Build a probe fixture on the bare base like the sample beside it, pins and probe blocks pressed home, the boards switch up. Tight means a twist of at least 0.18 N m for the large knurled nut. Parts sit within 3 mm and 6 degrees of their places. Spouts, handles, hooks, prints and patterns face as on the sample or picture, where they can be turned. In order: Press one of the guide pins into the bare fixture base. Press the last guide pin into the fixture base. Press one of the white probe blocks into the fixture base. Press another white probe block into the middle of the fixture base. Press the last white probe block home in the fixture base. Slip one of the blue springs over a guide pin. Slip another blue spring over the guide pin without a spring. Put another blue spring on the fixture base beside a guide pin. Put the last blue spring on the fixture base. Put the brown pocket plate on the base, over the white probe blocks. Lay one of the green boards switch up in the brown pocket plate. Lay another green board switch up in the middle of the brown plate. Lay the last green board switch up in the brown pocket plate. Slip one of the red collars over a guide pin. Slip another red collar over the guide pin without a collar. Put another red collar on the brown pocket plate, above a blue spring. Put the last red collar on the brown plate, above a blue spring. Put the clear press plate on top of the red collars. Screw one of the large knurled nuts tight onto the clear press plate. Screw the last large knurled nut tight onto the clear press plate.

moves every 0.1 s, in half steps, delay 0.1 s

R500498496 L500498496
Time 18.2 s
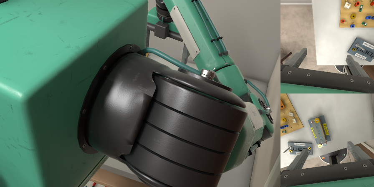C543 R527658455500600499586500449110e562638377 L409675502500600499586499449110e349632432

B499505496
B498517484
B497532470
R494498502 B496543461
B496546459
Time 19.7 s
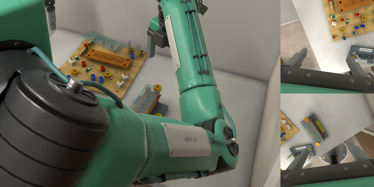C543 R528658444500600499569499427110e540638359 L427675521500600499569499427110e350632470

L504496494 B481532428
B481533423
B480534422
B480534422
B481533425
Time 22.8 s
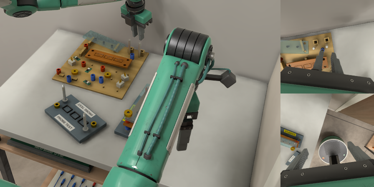C543 R530658389499600499516500401110e492638312 L510703543511598514577500437021e417641500

hold
hold
L498496498500498500500
hold
L500498498
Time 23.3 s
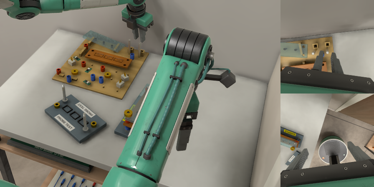C543 R529658388499600499516500401110e492638312 L511706546512598516580500440021e419642499

L500500498
L502510500
L502524500500500498500
L502536500
L498538498
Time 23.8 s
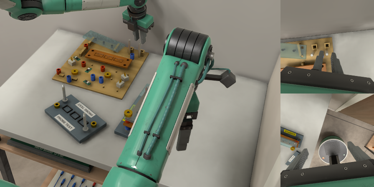C543 R530658388499600499516500401110e492638312 L512710546512598516580500440021e421642498

L498530496
L498520496
L498508498
hold
hold
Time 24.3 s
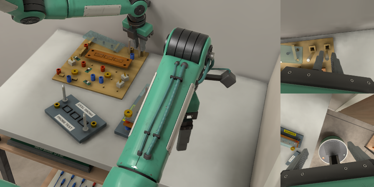C543 R530658389499600499516500401110e492638312 L512717546512598515580499440021e423644496

L498496498500500500479
hold
hold
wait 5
L498494496
L496492494
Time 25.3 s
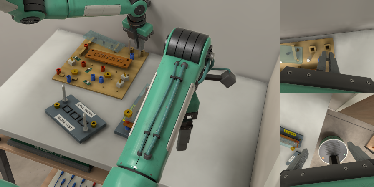C543 R530658389499600499516500401110e492638312 L512717546512598515580499440008e423644496

L496494496
hold
hold
L498474496
L498450492
